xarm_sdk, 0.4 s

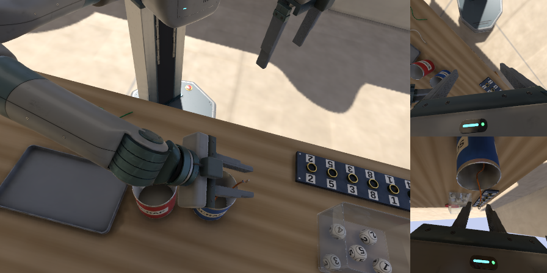R 673 -334 172, 45 68 -58, -73 66 20, 44. L 513 -97 307, 0 0 -100, 0 100 0, 128. Camera 712 -577 662, -31 43 -85, 66 74 13
right.set_servo_cartesian([672.6, -333.6, 172.4, 161.1, 52.2, -147.4])
right.set_gripper_position(291)
left.set_servo_cartesian([513.3, -97.0, 307.0, 179.9, -0.1, -180.0])
left.set_gripper_position(850)

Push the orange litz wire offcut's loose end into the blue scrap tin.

right.set_servo_cartesian([665.3, -343.6, 197.9, 161.2, 52.2, -147.2])
